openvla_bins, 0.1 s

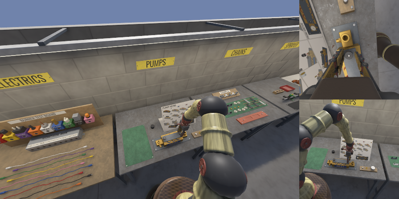R 318 342 1021, 0 72 69, 12 68 -72, 40. Base. Camera 1058, 0 -72 -69

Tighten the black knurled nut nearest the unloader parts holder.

128 128 128 128 128 128 0 128 128 128
